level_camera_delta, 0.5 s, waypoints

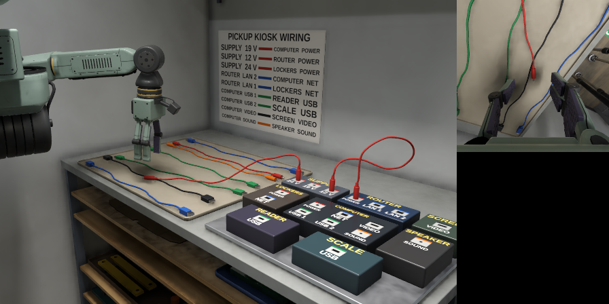R -215 318 1101, -6 100 2, -34 0 -94, 66. Base. Camera 1207, 0 28 96, 100 1 0

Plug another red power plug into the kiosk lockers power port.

R499508500501500501483
